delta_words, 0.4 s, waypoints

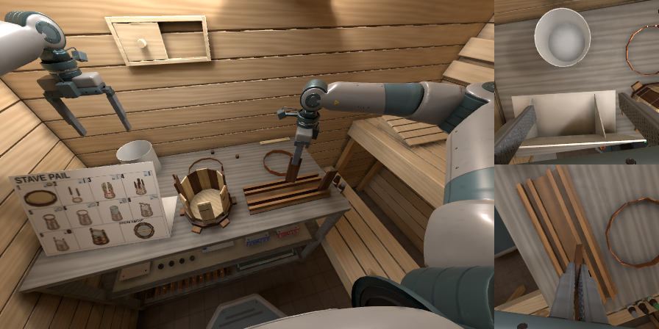R 193 451 475, 0 100 1, 31 -1 95, 7. L -484 310 485, 0 100 0, 97 0 24, 128. Base. Camera 1508, 0 71 71, 100 0 0

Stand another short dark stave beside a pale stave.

R left 101 down 2 near 61 cw 42 close 7 L right 0 B500500500
